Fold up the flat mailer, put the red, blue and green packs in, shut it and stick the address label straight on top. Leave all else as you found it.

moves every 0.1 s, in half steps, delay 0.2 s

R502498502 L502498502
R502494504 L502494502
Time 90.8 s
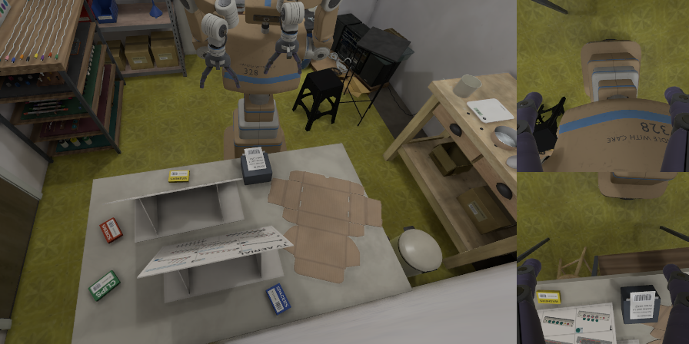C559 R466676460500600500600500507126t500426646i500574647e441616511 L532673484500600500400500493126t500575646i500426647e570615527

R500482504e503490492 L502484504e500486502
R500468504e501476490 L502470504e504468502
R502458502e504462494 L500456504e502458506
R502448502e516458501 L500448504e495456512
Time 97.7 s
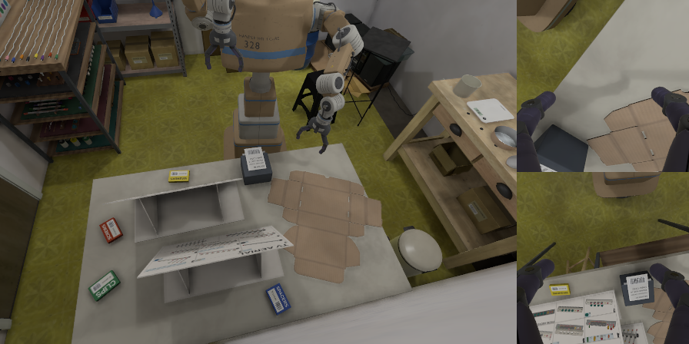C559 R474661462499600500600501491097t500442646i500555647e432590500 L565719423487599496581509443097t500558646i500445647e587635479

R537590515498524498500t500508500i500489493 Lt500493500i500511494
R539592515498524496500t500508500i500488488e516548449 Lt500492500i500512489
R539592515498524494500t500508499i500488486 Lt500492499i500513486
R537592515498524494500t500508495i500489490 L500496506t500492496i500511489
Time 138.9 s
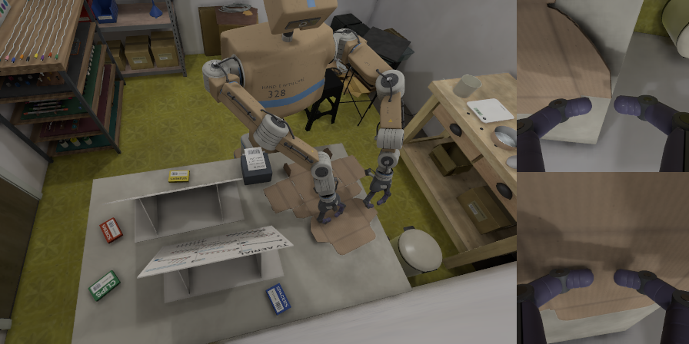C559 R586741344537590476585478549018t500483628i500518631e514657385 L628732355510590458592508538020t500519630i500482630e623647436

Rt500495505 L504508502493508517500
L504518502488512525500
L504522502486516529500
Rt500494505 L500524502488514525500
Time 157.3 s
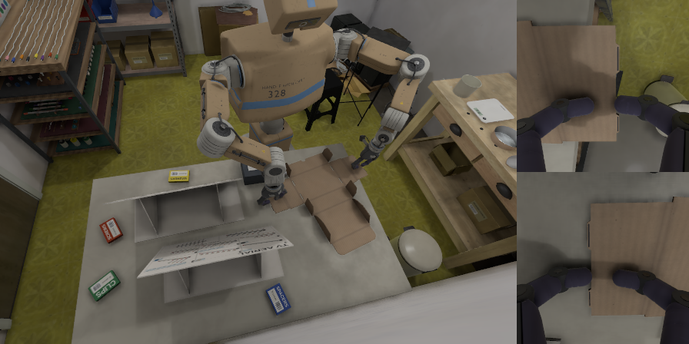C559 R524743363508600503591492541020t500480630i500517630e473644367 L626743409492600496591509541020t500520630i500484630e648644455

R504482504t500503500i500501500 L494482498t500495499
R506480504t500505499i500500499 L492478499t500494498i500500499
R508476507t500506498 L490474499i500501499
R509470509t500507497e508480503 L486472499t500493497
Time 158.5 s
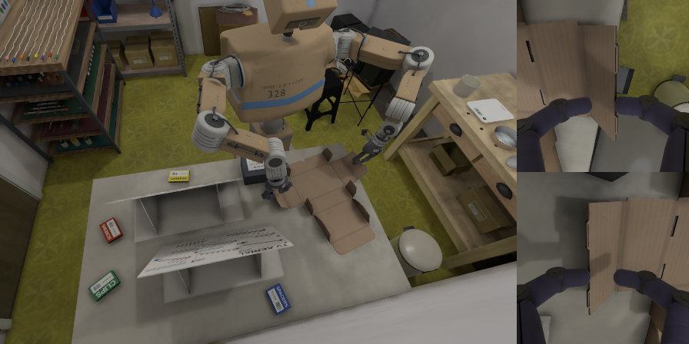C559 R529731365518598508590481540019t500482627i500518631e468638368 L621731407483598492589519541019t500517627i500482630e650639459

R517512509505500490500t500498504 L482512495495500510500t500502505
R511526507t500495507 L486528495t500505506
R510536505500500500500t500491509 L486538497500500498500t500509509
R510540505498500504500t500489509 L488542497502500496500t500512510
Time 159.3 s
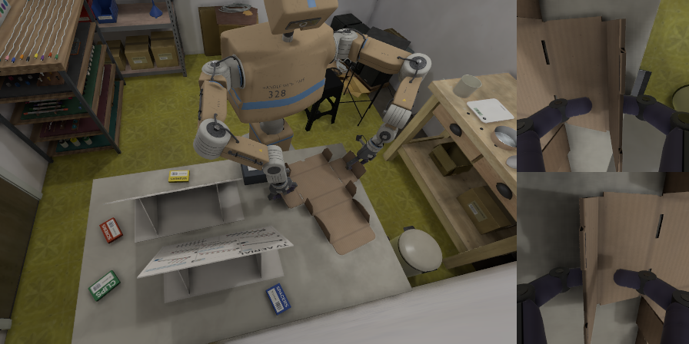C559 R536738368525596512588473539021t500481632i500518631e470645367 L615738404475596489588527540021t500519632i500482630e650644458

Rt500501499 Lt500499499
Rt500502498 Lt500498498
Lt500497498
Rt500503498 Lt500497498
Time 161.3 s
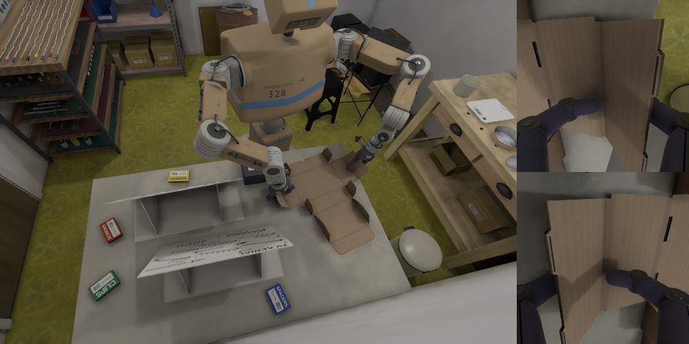C559 R534739368524596511588473539013t500480630i500510631e469646367 L616739404476597489588526540013t500520630i500490630e649645457

Rt500507498i500495496 L500498504t500494499i500504498
R498498502t500511496i500490493 Lt500491497i500508495
Rt500511495i500487492 Lt500488494i500513491
Li500512492
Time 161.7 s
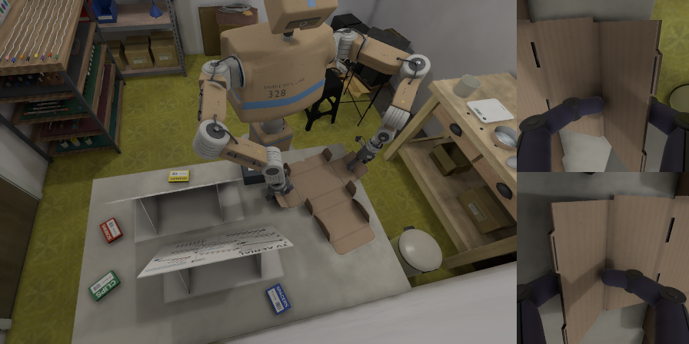C559 R533740368524596511588473539007t500482630i500506629e468646367 L616740404477597489588526540008t500518630i500494630e650645458

Rt500508496i500487492 Lt500491496i500514492
Ri500486492 Lt500493497i500515491
hold
Ri500485491 Li500515490
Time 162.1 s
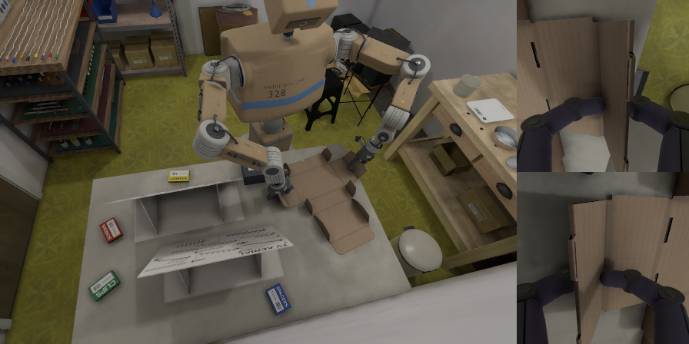C559 R534740368525596511588473539000t500488629i500505629e468646367 L616740404476597489588526540000t500512628i500495630e650645458

Rt500507496
hold
hold
R496492500498500504500 L502492504500500498500
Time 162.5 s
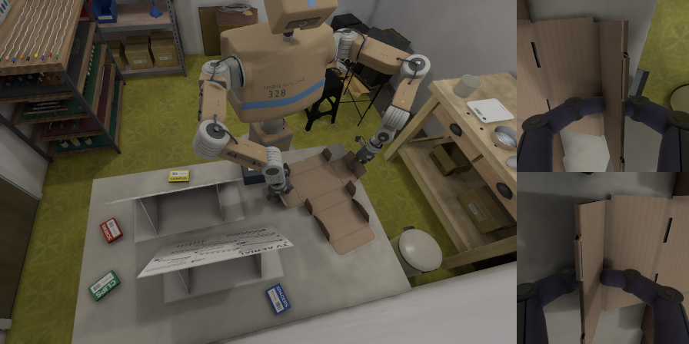C559 R534740368525596511588473540000t500488629i500504630e468646367 L616740404476596489588526540000t500512629i500495630e650645458

R498484500 L500484502502500496500
R500474502498500506500 L498474502502500494500
R504466506495500510500 L492466499505500490500
R509462509493500513500 L488460497505500486500
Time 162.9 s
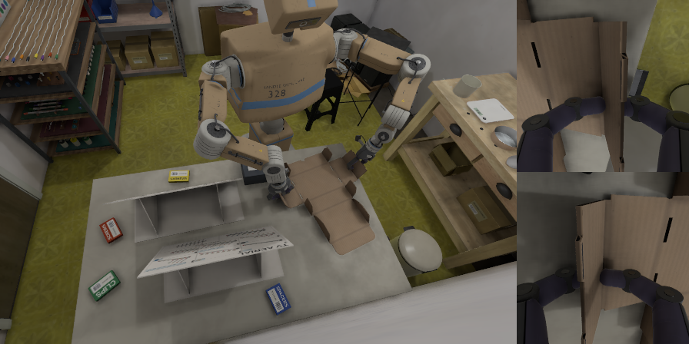C559 R534738368523597510588474540000t500488629i500504630e469645367 L616738404477597490588525540000t500512629i500496630e649644457

R515462509493502517500t500508496i500484489 L482462495507500483500t500492497i500516489
R521466510492502519500e571464518 L477466492508502481500
R527470514493500517500 L471468490507502483500
R529474516493498515500 L469474490507500485500
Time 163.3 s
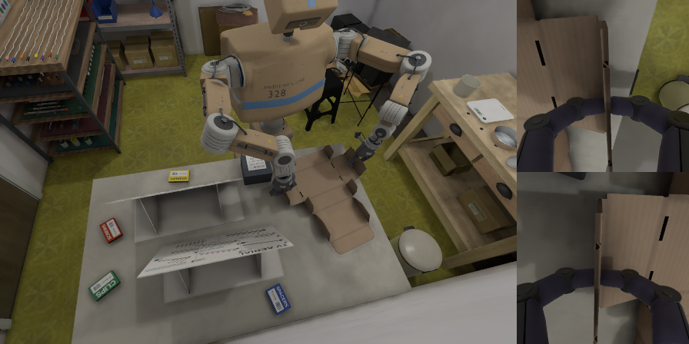C559 R536731369514599506590485540000t500488629i500502630e476639368 L614731403486599494590515541000t500512629i500498630e645639453

R533474519493500515500 L465476487507500485500e437474457
R535480519493500511500 L463480487507500489500e439480461
R535486519495500510500 L463484487505500490500
R535488519497500508500 L463488485503500492500
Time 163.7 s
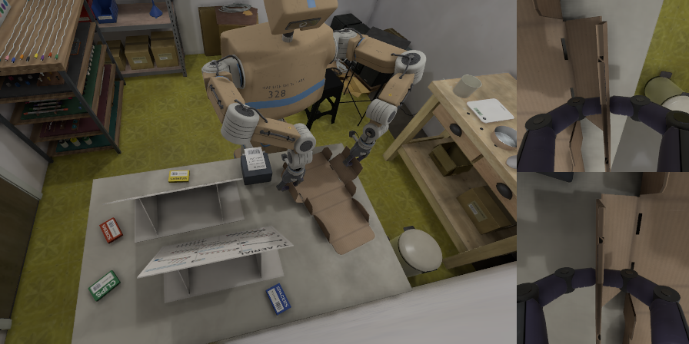C559 R541726371501600501591499541000t500487629i500502630e491633373 L608726401499600499591501541000t500512630i500498630e634633444

R535492519498500506500 L463492485502500494500
R533496519498500506500 L463496487502500494500
R531500516498500504500 L465500487502502494500
R523502512498500502500 L475502492
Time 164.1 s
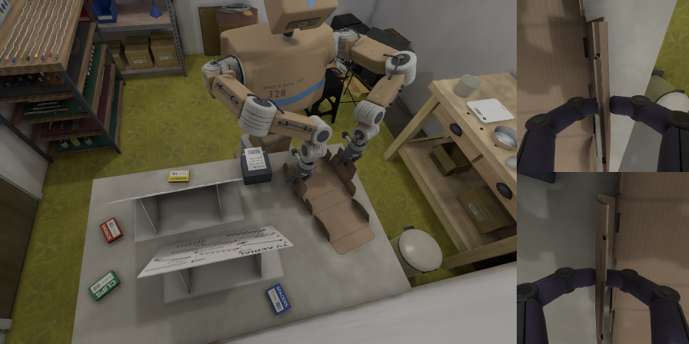C559 R548723374495600498591506541000t500487629i500502630e503632379 L601723398505600502591494541000t500512629i500498630e623631438

R511502507 L486504497
R504502502500500500500
R500502502 L498502502
R494502500502500496500 L504502504500500502500i500515488
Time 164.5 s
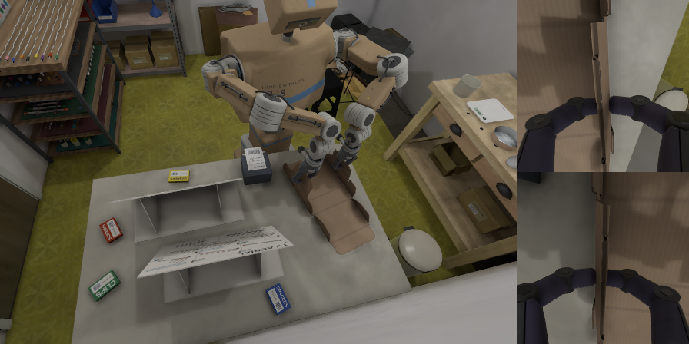C559 R553723377492600496591509541000t500487629i500502630e509632384 L596723395508600503591491541000t500512629i500498630e616632435

R486502495502500494500 L509502509498500506500
R477502490505500490500 L519502512495500512500
R469502488507500485500 L529504516493500515500
R463506485508500481500 L535506519493500517500
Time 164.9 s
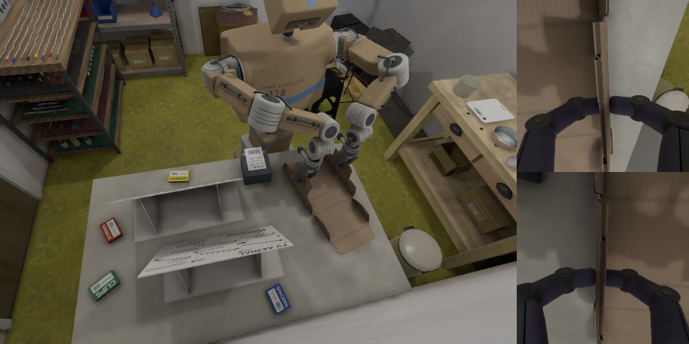C559 R552723376493600497591507541000t500487629i500502630e507632382 L597723396507600503591492541000t500512629i500498630e618632436

R461508485510500479500 L535508519492502521500
R469508488509500483500t500509497i500485488 L529508516492502519500
R477506492507500487500 L521506514493500513500
R486502497 L511502509495500508500
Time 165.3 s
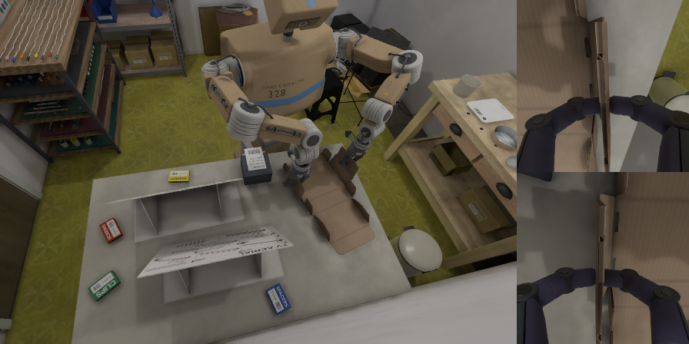C559 R544724372508600503591491541000t500487629i500502630e487634372 L605724399492600497591508541000t500512629i500498630e637634446

R492498501502502496500
Li500515487
R498498502500500500500
Rt500507497i500486488 Lt500493497i500514488
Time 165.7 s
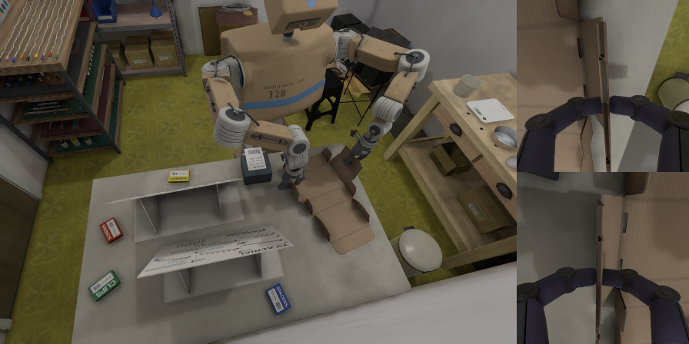C559 R542725372513599506590486540000t500488630i500502630e483635370 L607725400488599494590514540000t500512630i500498630e640635449

R498498502500500498500t500503499i500493495 L500498502500500502500t500497499i500507495
R496500502502500496500t500499500i500501500 L504500504500500504500t500501500i500499500
R490502499505500492500t500497500i500503500 L508502507497500508500t500503500i500497500
R486504495505500488500t500495500i500504500 L509504509495500512500t500505500i500496500
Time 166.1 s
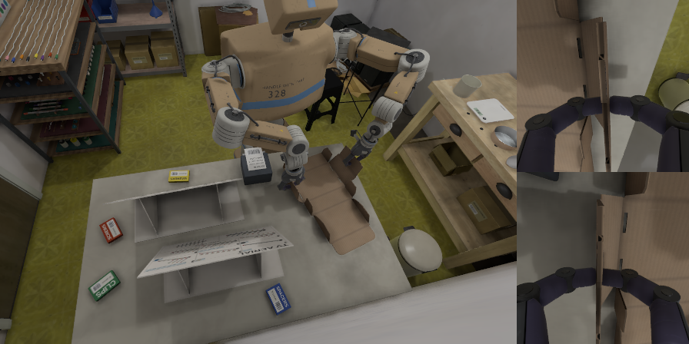C559 R542725372513599506590485540000t500488630i500502630e482635370 L607725400487599494590514540000t500512630i500498630e640635449

R484506495505500486500t500488501i500518499 L511506509493500513500t500512501i500482499
R484506497505500484500t500486501i500519500 L513506507493500515500t500514501i500481500
R486506497505500486500t500493500 L513504507493500513500t500508501i500485500
R488504497505500490500t500500499e474506498 L510502507495500510500t500500499
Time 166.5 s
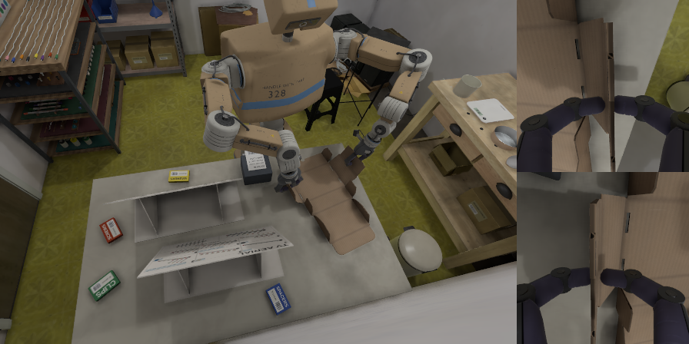C559 R540727370522597510589476540016t500479631i500512630e472639368 L610727402478597490589524540016t500521630i500488630e647639456

R490496497 L506496506t500497499
R492486499502500498500 L506488506
R488470497t500501500 L510470507
R480452494 L517452509e505468514
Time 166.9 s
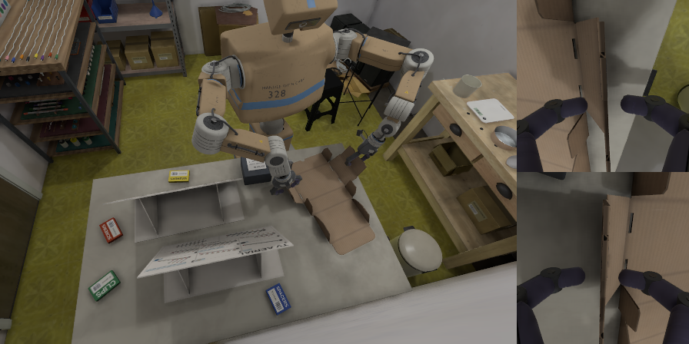C559 R538728370528595512587470539031t500475630i500523631e468639368 L611727402472595488587530539031t500525630i500477630e650640459

R478438494498500502500 L519438512e503460516
R482434495 L515434511502500498500
R490444497500500504500 L508444507502500496500
R496460500500500506500 L502460502502500496500
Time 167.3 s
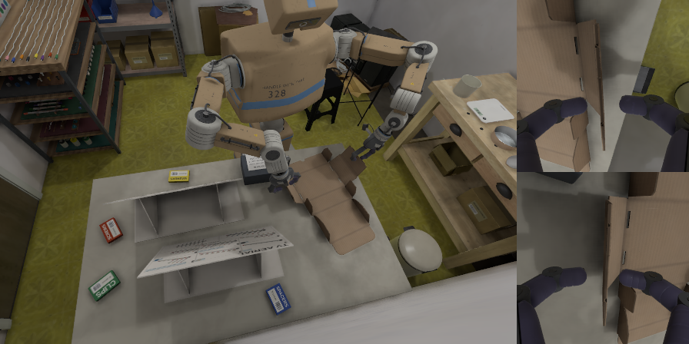C559 R534717368528595512587470539031t500476630i500523631e462632369 L615717404473595487587530539030t500524630i500477630e651632463

R500478502 L498478502502500496500
hold
R498496504
hold
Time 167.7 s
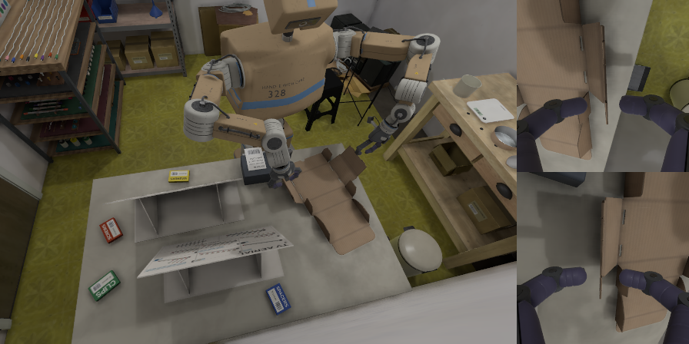C559 R534710368526596512588472539031t500476630i500523631e463628370 L616710404475596489588528539030t500524630i500477630e650629463

Rt500502500i500498500 Lt500498500i500502500
R498498506498500500500t500505500i500495500 L496496500500494502500t500495500i500505500
R497498512 L490494497500486504500
R496494522496500502500t500501499i500496499 L480488496498472506500t500499500i500503499
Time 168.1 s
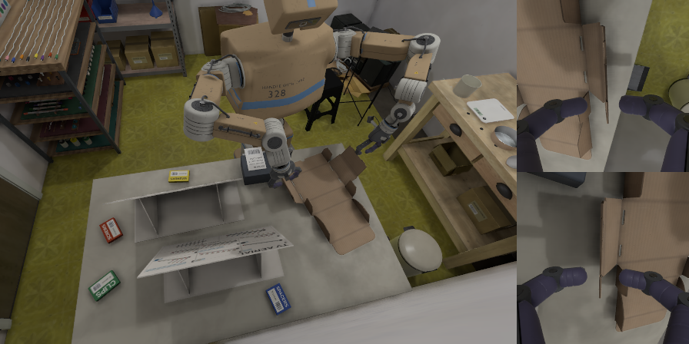C559 R533709368525596511588472539027t500478630i500522631e463628370 L616709404475596488587528541027t500522630i500479630e650629463

R496492532494500502500t500499500i500499500 L470484494497458508500i500501500
R493492542492500501500t500500499i500496498 L465484491499452512500t500500499i500504498
R492492550492500503500t500500501i500499500 L463484487499448514500t500500501i500500501
R496494556490500503500t500502499i500496499 L459490485501448516500t500498499i500503499e500508496
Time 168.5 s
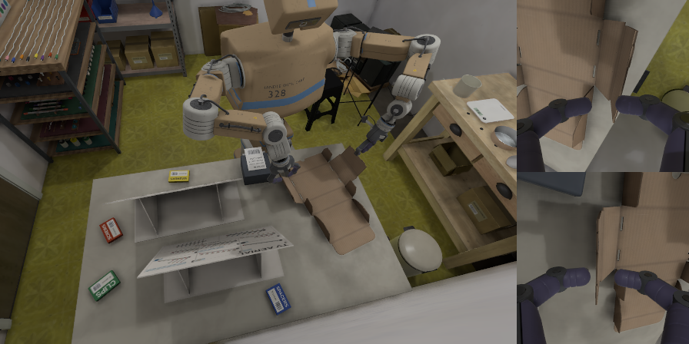C559 R533709373525597508588474540023t500480630i500519630e463627370 L611707402474595481574532560022t500521630i500482630e651630464

R497500558490500503500t500501500i500501501 L455496484502450520500t500499501i500499501
R504506554488500505500t500501500 L453504482504450522500
R510514551487500507500 L451508480506452525500
R517524545487500509500e581488514 L449512480506454527500
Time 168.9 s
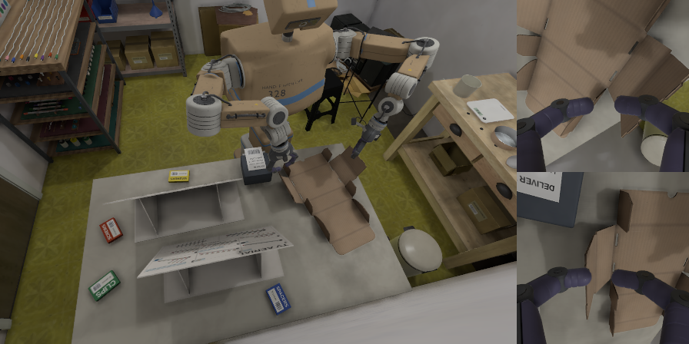C559 R532709386522598498589481542019t500481629i500517630e469624371 L601706398470591471536539585019t500519630i500483630e651633463

R521532542487502511500e591496517 L446518478506452527500
R523534536489502511500 L442530475506454527500
R524538530489502509500 L434546469506458529500
R519536520491502507500 L431554464506462529500
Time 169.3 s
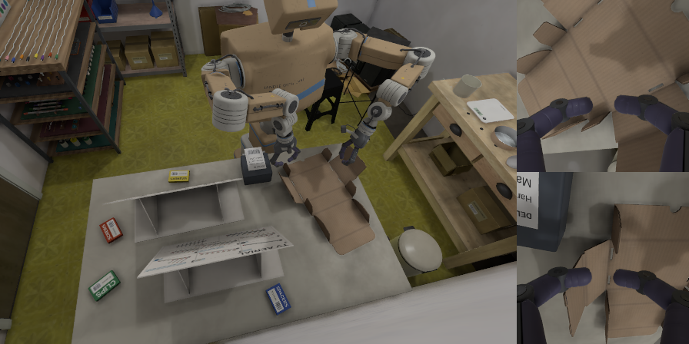C559 R536715393515598490590491542020t500481630i500518630e483623374 L591710393465587465502538593020t500519630i500483630e650639459

R515532513495502508500 L429558462508462529500e471564466
R509522509498500506500 L440550471506470523500
R504514504498500504500 L459534481503480514500
R502506504 L479516492499490508500
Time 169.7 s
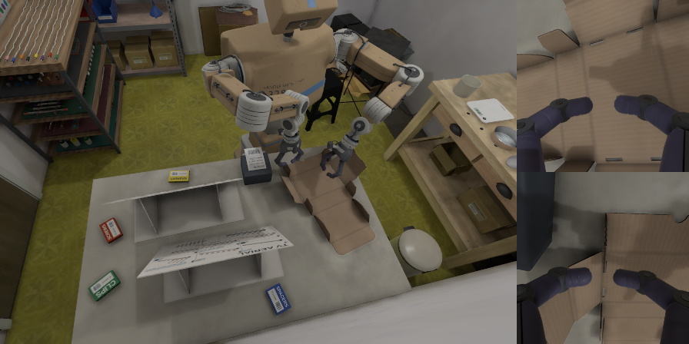C559 R540723397508599485591499542020t500481630i500518630e500628379 L575723384458581459465528590020t500519630i500483630e643654450

L492504499500496504500
hold
hold
R498500500 L496506500
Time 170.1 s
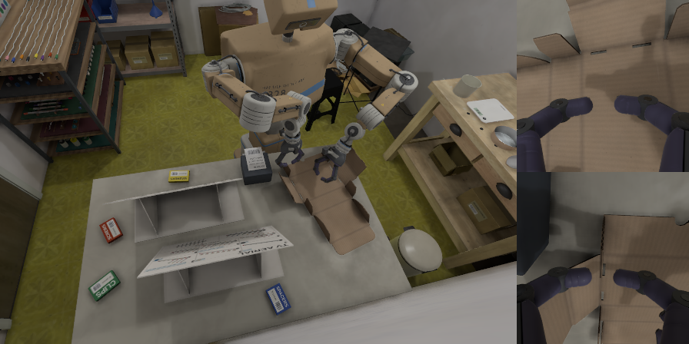C559 R541724397507598484591500541020t500481630i500518630e501629379 L572726383456579457460526588020t500519630i500483630e642657449

R498504500 L494518500
R498510500 L490534497
R500514502 L488546495
R500518502 L488548497
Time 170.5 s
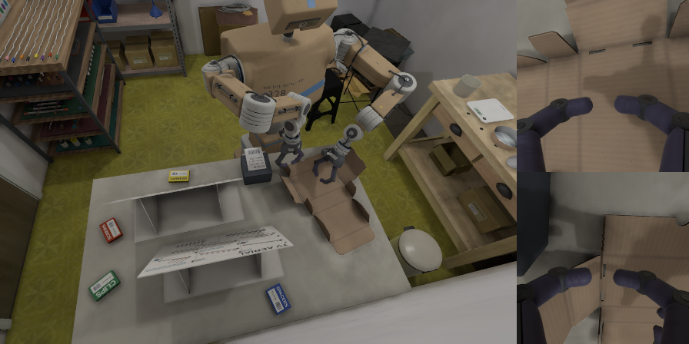C559 R541725397507598484591500542020t500481630i500518630e501629379 L571729382456579457460526588020t500519630i500483630e641659449

R498520502 L490544497
R498518500 L494536498e486520495
R498516500 L496526500
R498510502 L498516502
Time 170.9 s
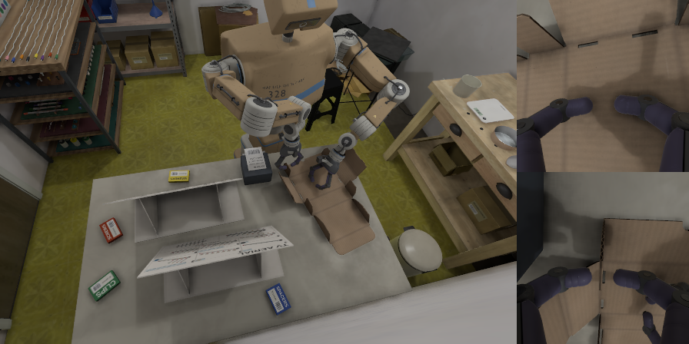C559 R541730397507598484591500541020t500481630i500518630e502633379 L569740381456579457460526588020t500519630i500483630e637667448

R498506502 L500520502t500500501
R498502500 L500518502498500498500
Lt500502502
hold
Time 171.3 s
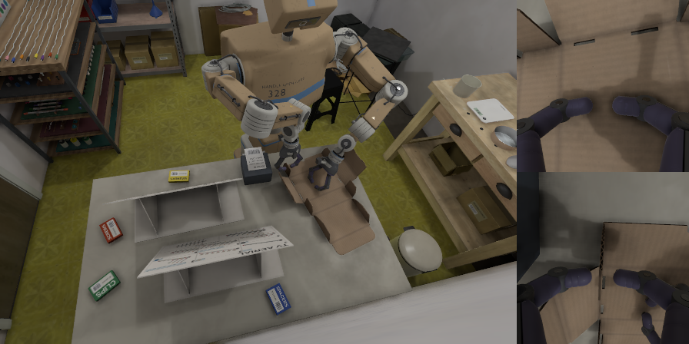C559 R541732397507598484591500542020t500481630i500518630e503635378 L569741381455579458460524588018t500517628i500483630e637667447

Lt500503503
Rt500505500i500495500
hold
Lt500503503
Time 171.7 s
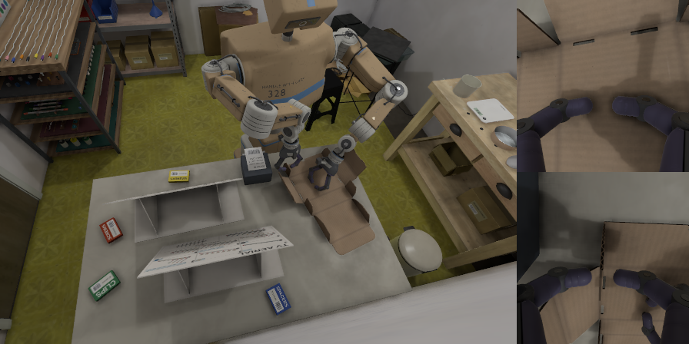C559 R541732397507598484591500542020t500481630i500518630e503635378 L569741381455579459460524589018t500517628i500483630e637667447

Rt500503500i500495500 Lt500504504
Rt500503500i500495500
Ri500495500
Rt500503500i500495500 Lt500504504
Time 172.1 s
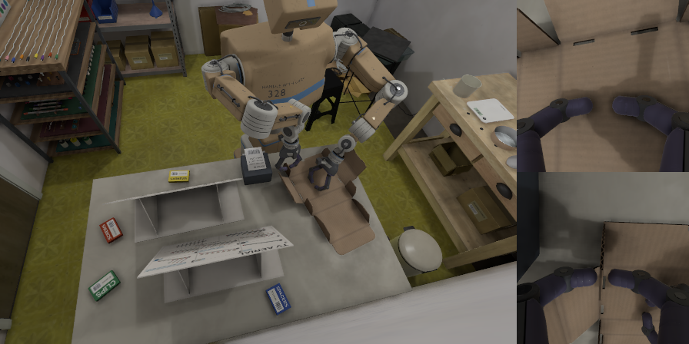C559 R541732397507598484591500542009t500487630i500512630e503635378 L569741381455579459460524589018t500517629i500483630e637667447

Rt500504500i500495500 Lt500505504
Rt500504500i500496500
Rt500501499i500496498 L500518502t500505505
Rt500506495i500488491
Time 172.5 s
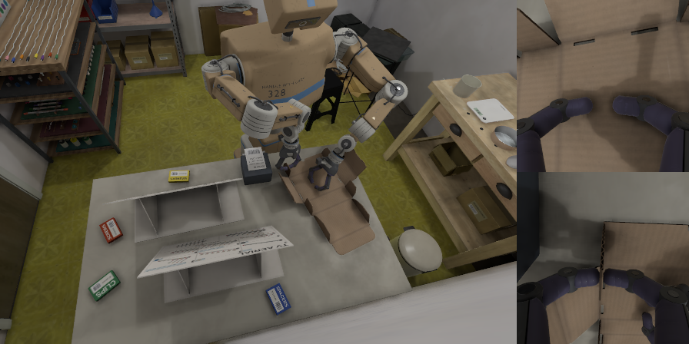C559 R541732397507598484591500542000t500490630i500507631e503635378 L569741381455579458460524588018t500518629i500483630e637667447

Rt500512491i500480484 Lt500505505
Rt500514490i500479483 Lt500506505
Rt500514490i500478483
hold
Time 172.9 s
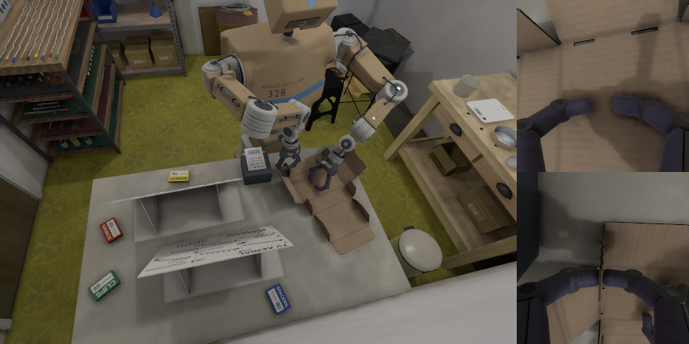C559 R541732397507598484591500542000t500491629i500506630e503635378 L569741381455579458460524588018t500518629i500483630e637667447

hold
R500496494508500503500
R503496486515500507500 Lt500507505
R506496476523500512500
R510496469529500514500
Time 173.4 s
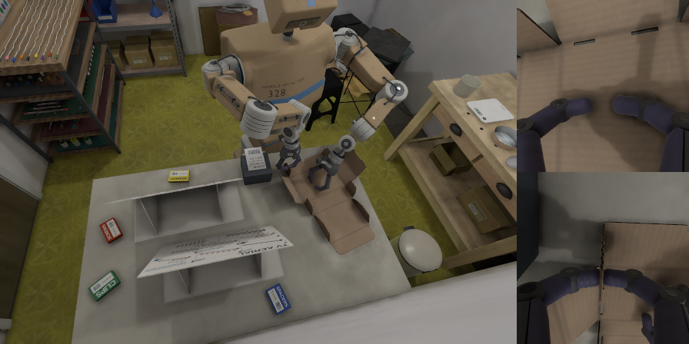C559 R541732397506599486591500542000t500492629i500506630e502635378 L569741381455579458460524588018t500518630i500483630e637667447

R513500463531500514500
R515504459531502514500
R515510459521502510500 Lt500508505
R515516461512500505500
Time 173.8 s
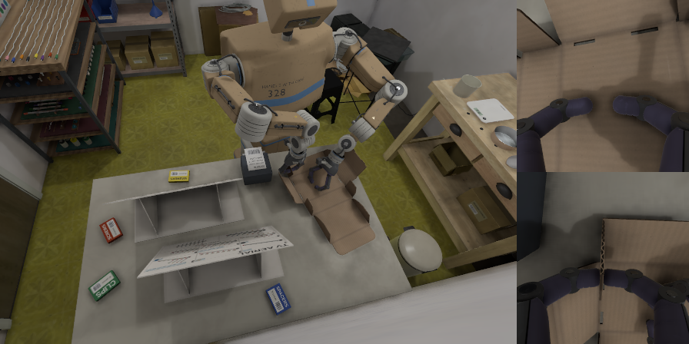C559 R543731391495599510591500542000t500492629i500506630e500638376 L569741381455579458460524588018t500518630i500483630e637667447

R513522465 Lt500508506
R510526469496500498500
R508528475488500495500 Lt500508506
R506528478483500493500
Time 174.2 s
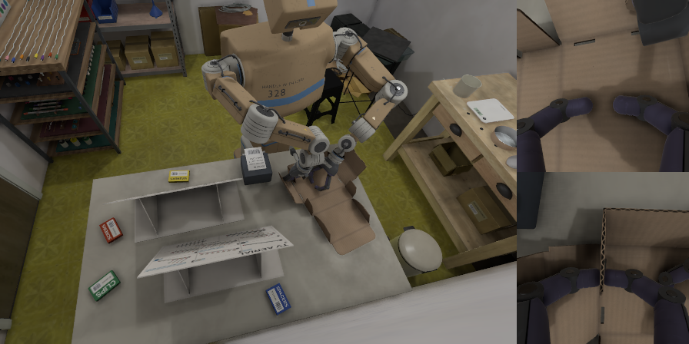C559 R547734384492598519591500542000t500492629i500506630e504641378 L569740381455579458460524588019t500518630i500483630e637667447

R503520486486500495500e500504498
R501510492492500497500e502500500 Lt500509506
Re502500500
hold
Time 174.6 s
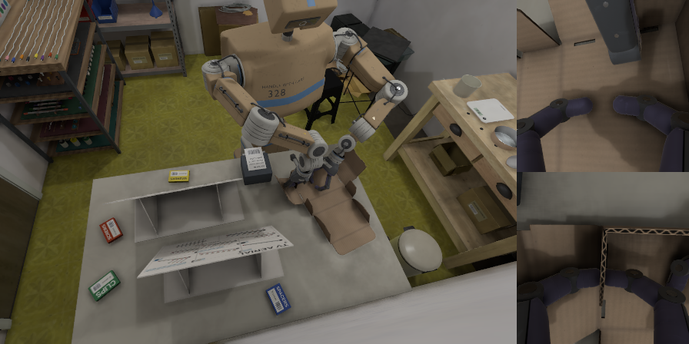C559 R548739381495599511591500542000t500492629i500506630e504642378 L569740381455579458460524588019t500518630i500483630e637667447

hold
R498502496
hold
hold
R498502496
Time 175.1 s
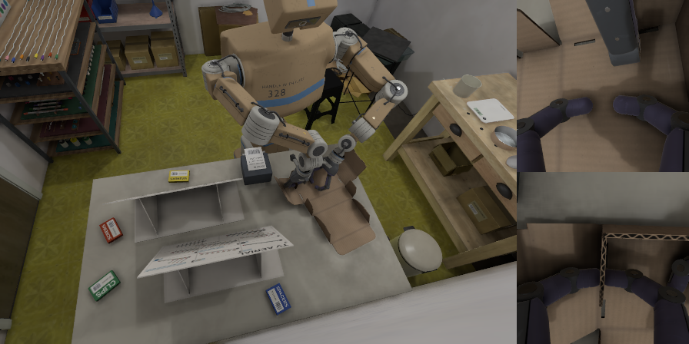C559 R548739381495599510591500542000t500492629i500506630e504642378 L569740381455579458460524588019t500518630i500483630e637667447

Rt500507496i500487492 Lt500509505
Rt500499500i500499500
Rt500498500i500502500
Rt500496500i500504500
Rt500489500i500512500
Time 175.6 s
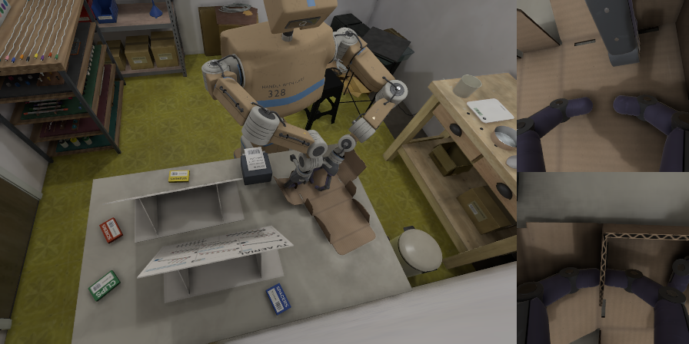C559 R548739380495599510591500542000t500490629i500507630e504642378 L569740381455579458460524588019t500518630i500483630e637667447

Rt500484502i500515500
Rt500484502i500511500
Rt500489502
Rt500494501
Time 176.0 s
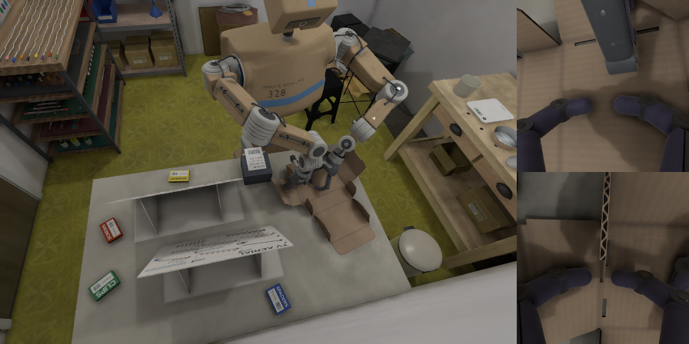C559 R548740380495599510591500542023t500478630i500518630e504643378 L569740381455579458460524588019t500519630i500483630e637667447

hold
Rt500500499 Lt500508505
Rt500502499
Rt500503499
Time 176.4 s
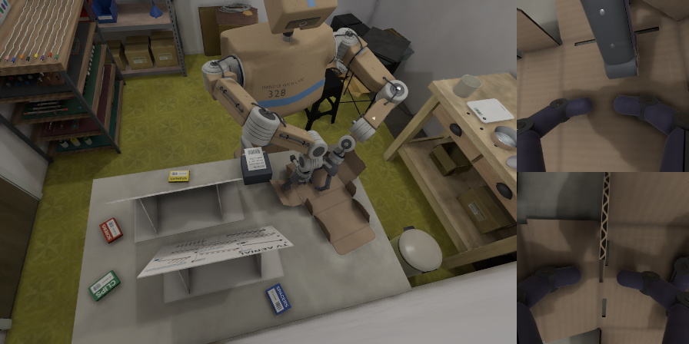C559 R548739380495599509591500542034t500471631i500521630e504642378 L569740381455579458460524588019t500519630i500483630e637667447

Rt500504500
Rt500504500 Lt500507505
hold
Rt500503500
hold
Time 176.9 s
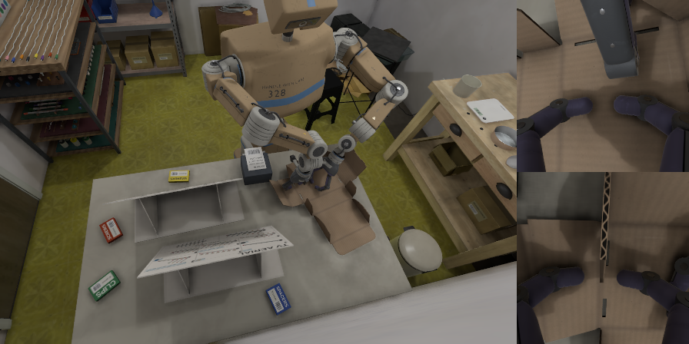C559 R548739380495599510591500542029t500475630i500521630e504642378 L569740381455579458460524588019t500519630i500483630e637667447

hold
hold
R500496498498500498500
R503492492496500498500
R508486481494500498500
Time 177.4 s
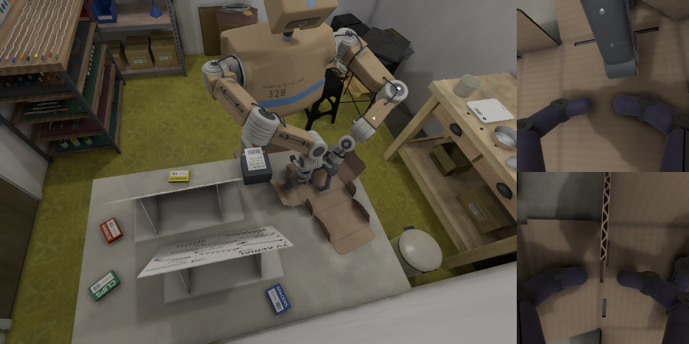C559 R548739380495599509591500542027t500478630i500521630e504642378 L569740381455579458460524588019t500518630i500483630e637667447

R512478469490500495500
R515472461488500495500t500499500
R518472455487500493500t500501500 Lt500507505
R522478452485500493500
